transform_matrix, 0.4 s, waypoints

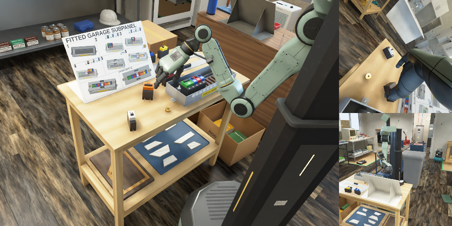R 287 429 145, 25 17 -95, -55 84 0, 58, tips 20 3 148, 20 109 150, 8 52 89, -13 49 79. Base. Camera -681 572 797, 75 -14 -64, -9 -99 10
matrix: -0.799 -0.546 0.250 0.287 -0.521 0.837 0.165 0.429 -0.300 0.002 -0.954 0.145; gripper: 0.058; thumb: 0.020 0.003 0.148; index: 0.020 0.109 0.150; middle: 0.008 0.052 0.089; ring: -0.013 0.049 0.079
base: 0.000 0.000 0.000

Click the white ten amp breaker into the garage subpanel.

matrix: -0.472 -0.839 0.269 0.243 -0.724 0.543 0.424 0.480 -0.502 0.005 -0.865 0.145; index: 0.020 0.108 0.150
